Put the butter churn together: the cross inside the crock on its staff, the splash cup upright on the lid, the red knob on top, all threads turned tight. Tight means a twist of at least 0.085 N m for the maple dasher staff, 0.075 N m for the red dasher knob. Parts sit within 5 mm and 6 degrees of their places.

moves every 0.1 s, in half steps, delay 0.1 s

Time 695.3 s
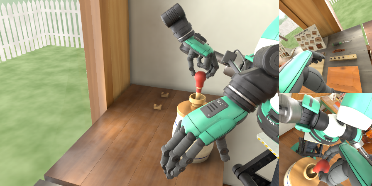C525 R553582455500600500596500471033t515525623i524572625m506574625r490540563l479539556e559574523 L526584343500600500598500518096t515512623i521394624m504394625r487393622l472396602e595602321

R502508500500522500500r500500497l500500498
R500508500500544500500t504539483m500478492r500500497l500500498e524498536
R500508500500574502500t504538484i497479494m500480492l500500498
R500508500500600502500t504536486i497481495m500481493r500501498l500501498
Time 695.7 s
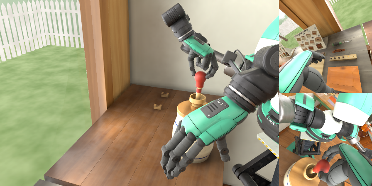C525 R553582455500600500587500451033t515524624i524571625m506573625r490540559l479540554e563574530 L526584343500600500598500518096t515512623i521394624m504394625r487393622l472396602e595602321

R500508500500612500500t504534487i497482495m500482494r500501498l500501498
R500510500500616500500e568510572
R498510500500616502500t503533488i498483495m500483494r500501499l500501499e568506562
R498508498500616502500t503532489e562504550
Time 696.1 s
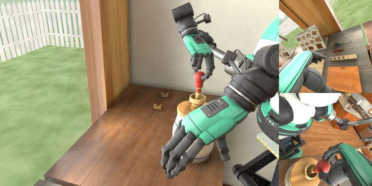C525 R553582455500600501538501408033t515524624i523571625m506573625r490541557l478541551e572575540 L526584343500600500598500518096t515512623i521394624m504394625r488393622l472396602e595602321

R498508498500614502500i498483496r499501499e550500536
R498510498500614502500e538492522
R500510498500616502500e526480508
R500510498500616502500e510466492
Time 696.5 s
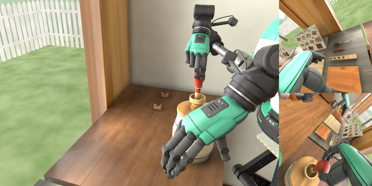C525 R552582455500600501461501408033t515523624i523571625m506572624r490542556l478542551e582574548 L526583343500600500598500518096t515512623i521394624m504394625r487393622l472396602e595602321

R498508498500616502500e488456472
R498508498502616502500t504534488i499484496m499484495r500501500
R498508498502616502500
R498508498502616502500e480420426
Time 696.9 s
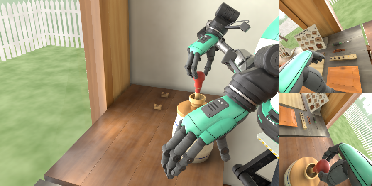C525 R552582455500600500406500465033t514523624i524571625m506572624r490542556l478542551e581566543 L526584343500600500598500518096t515512623i521394624m504394625r487393622l472396602e595602321

R498508500502616502500e486420418
R498508500502612500500e489426414
R498508500502596500500t505533488e504434426
R498506500502574502500e520442442
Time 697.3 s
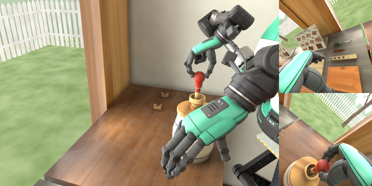C525 R552582455500600500413500550033t514523624i524571625m506573624r490543556l478542551e579547525 L526584343500600500598500518096t515512623i521394624m504394625r487393622l472396602e595602321

R500506502502542502500
R500506500502516500500
hold
Rt505532489
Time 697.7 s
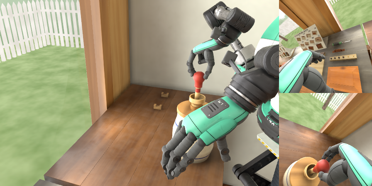C525 R552582455499600500429499570033t514523624i524571625m506573625r490543556l478542551e581543520 L526584343500600500598500518096t515512623i521394624m504394625r487393622l472396602e595602321

Rt504525492i498488497m500488496
Rt501509498i499496499m500496499
R500502500t500499500i500501500m500501500
R500500500500498498500t500499500m500501500
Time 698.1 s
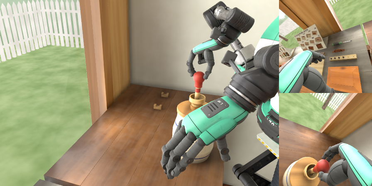C525 R552582455499600500429499570034t514523624i524571625m506573625r490543556l478542551e581543520 L526584343500600500598500518096t515512623i521394624m504394625r487393622l472396602e595602321

R500500500500494500500t500499500i500501500m500501500
R500500500500476500500t500498500i500502500m500502500e506508518
R502500500500452500500t500494500i500506500m500506500r500499501l500499501
R502498500500422498500t500492500i500507500m500507500r500498504l500500503
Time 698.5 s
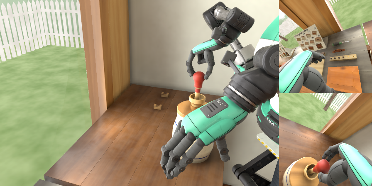C525 R552582455500600501421499562040t514520624i524574625m506576625r490543556l478542551e582545524 L526584343500600500598500518096t515512623i521394624m504394625r487393622l472396602e595602321

R502500502500400498500t501495500i500504500m500504500r500499503l500499503
R500500502498388498500m500499500r500499507l501498506
R500500502498386498500
R500500502498386498500l500500503
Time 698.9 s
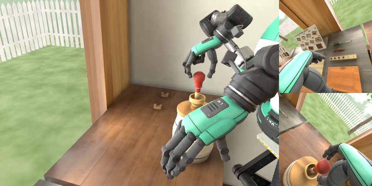C525 R552582455500600501400500507051t515514624i524580625m506581625r490541561l478540555e581555535 L526584343500600501598500518096t515512623i521394624m504394625r487393622l472396602e595602321

R502500502500386498500r500500502l500500502
R502500500498386498500
R500500500498386498500
R500500500498384498500e492532508
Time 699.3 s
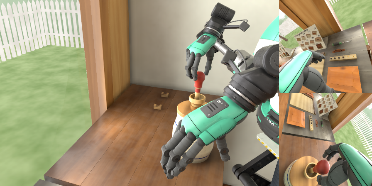C525 R552582455500600502426501433051t515514624i524580625m506579625r490540565l478539559e582571546 L526584343500600500598500518096t515512623i521394624m504394625r487393622l472396602e595602321

R500500500498384498500l501500500
R500498500498386496500
R500500500498386496500
R500500500500384496500e440496448
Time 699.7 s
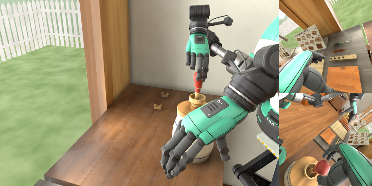C525 R552582455499600501506501400051t515514624i524580625m506579625r490540566l479539559e575576543 L526584343500600500598500518096t515512623i521394624m504394625r487393622l472396602e595602321

R502500500500384496500
R502498500500386498500
R502498500500388498500e440490422
R500500500502404498500e458484434
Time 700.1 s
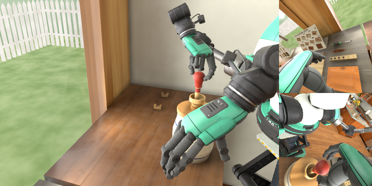C525 R552582456499600500569501428051t515514624i524580625m506579625r490540566l479539559e566576534 L526584343500600500598500518096t515512623i521394624m504394625r488393622l472396602e595602321

R500500500502428498500
R502500500502460498500
R502498500502484498500
hold
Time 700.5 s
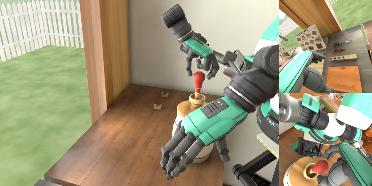C525 R552582455500600499596500472051t515514624i524580625m506579625r490540566l479539559e559574523 L526584343500600500598500518096t515512623i521394624m504394625r487393622l472396602e595602321

hold
R500500500t500503500i500497500m500498500
R500500500500502500500t500509500i500492500m500492500
Rt500512500i500488500m500489500
